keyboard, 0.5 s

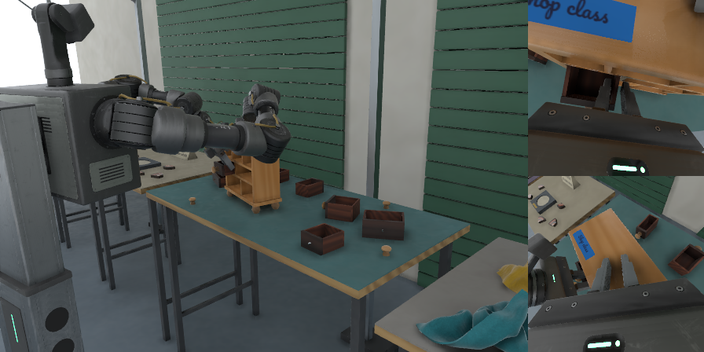R -65 316 1638, -11 62 77, 99 0 14, 20. L -147 423 1637, 47 85 25, 47 0 -88, 18. Base. Camera 574, -1 27 96, 100 3 0

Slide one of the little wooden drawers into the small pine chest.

L> a35 r36 s8 i2 q1 l3 z10
